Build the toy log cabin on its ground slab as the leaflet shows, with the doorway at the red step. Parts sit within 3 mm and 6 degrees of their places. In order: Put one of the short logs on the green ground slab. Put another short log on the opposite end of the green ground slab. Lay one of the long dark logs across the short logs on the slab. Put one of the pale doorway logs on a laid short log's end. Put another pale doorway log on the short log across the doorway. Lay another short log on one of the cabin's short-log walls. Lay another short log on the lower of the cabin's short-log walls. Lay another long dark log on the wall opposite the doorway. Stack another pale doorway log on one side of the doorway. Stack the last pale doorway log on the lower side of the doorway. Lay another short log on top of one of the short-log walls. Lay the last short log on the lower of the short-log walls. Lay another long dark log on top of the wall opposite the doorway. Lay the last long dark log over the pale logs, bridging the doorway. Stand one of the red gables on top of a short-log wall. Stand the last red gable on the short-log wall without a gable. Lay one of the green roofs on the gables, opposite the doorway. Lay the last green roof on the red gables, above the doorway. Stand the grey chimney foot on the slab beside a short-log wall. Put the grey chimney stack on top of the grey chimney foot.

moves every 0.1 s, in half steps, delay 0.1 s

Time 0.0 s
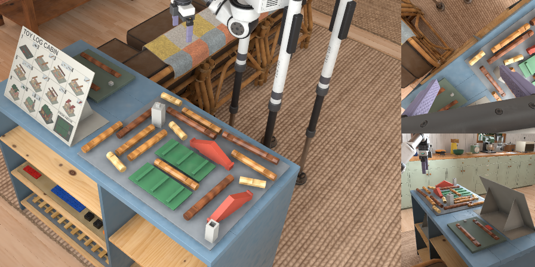C544 R497764654499600500544500410110e484742736

hold
R500496500
R500484500e500484500
R500468500e500466500
R500452500e500454500
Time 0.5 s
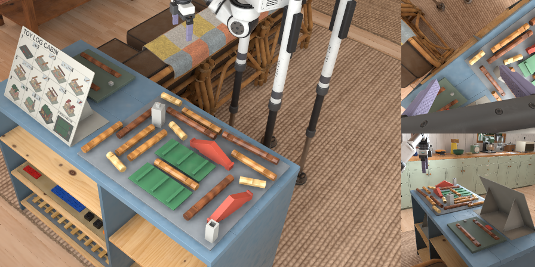C544 R497762654499600500544500410110e484741736

R500444500e500450498
R500446500e500450498
R500450500e500452498
R500456500e500454500
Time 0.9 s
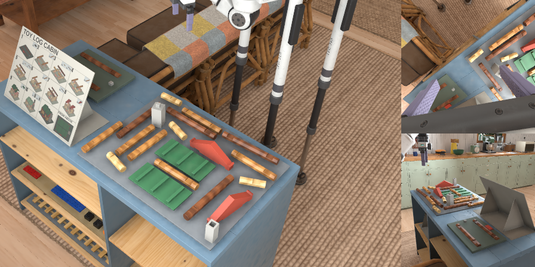C544 R497751654499600500544500410110e484731736

R500454500e500454500
R500456500e500454500
R500458500e500456502
R500468500e499460504
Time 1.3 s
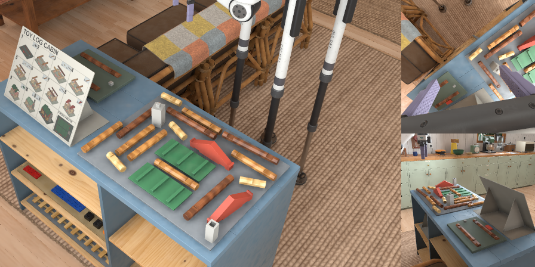C544 R497741654499600500544500410110e484722736

R500482500e497478504
Re498494502
hold
hold
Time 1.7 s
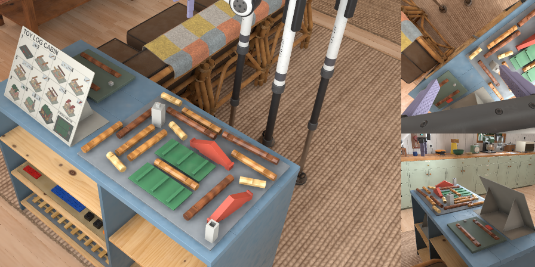C544 R497738654499600500544500410110e484717736

hold
B501499502
R500500500 B504497512
B509494524
B511493529
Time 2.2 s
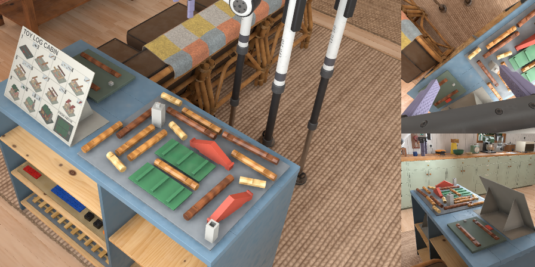C544 R498738651499600500547500412110e482717732

B508494521
hold
B500500501
B500500501
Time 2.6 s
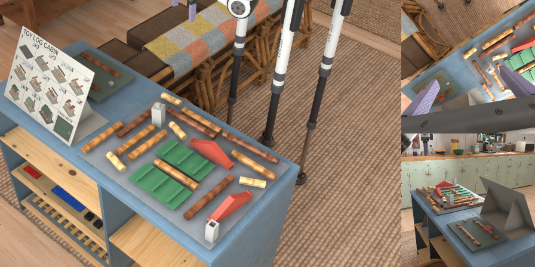C544 R498738647499600500551500414110e479717728

B501499504
B503498507
B503498508
B504497510
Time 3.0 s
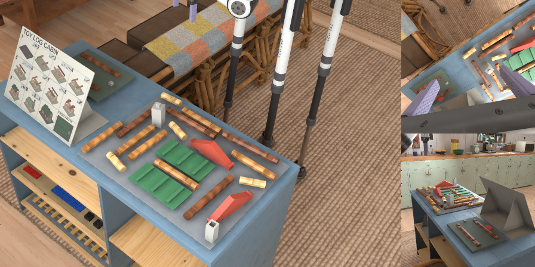C544 R499738645499600500552500414110e479717727

B504497511
B505497512
B505497513
B505496514
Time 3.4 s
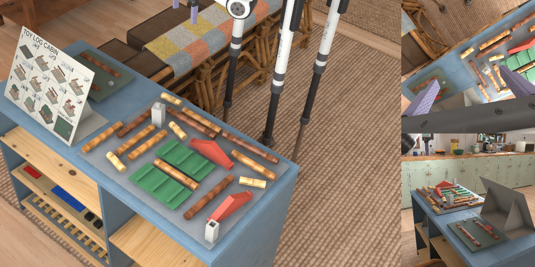C544 R499738642499600500554500416110e477717723

B505496515
B506496516
B506495517
B506495518
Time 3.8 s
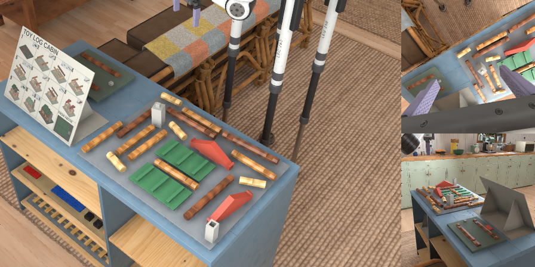C544 R501738638499600500558500419110e475717717

B506495518
B507495519
B507495519
B507495519
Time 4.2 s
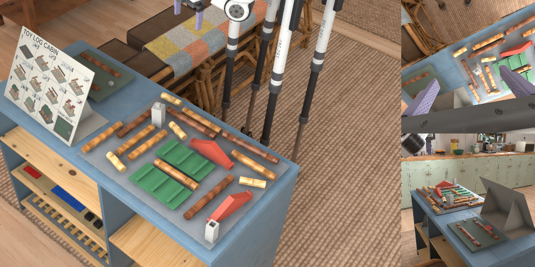C544 R502738632499600500562500422110e473717711

B507495518
B507495518
B507496518
B506496518
